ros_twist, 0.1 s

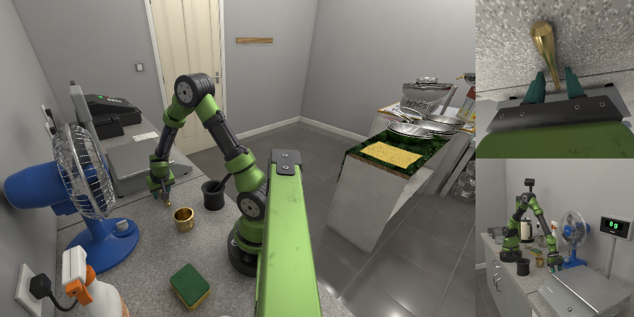R 406 -201 888, 30 -30 -91, 70 71 0, 39. Camera -7 411 1441, 13 -86 -50, -99 -15 0

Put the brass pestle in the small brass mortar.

twist: {linear: {x: 0.000, y: 0.000, z: 0.000}, angular: {x: 0.00, y: 0.00, z: 0.00}}
gripper: {position: 0.000}
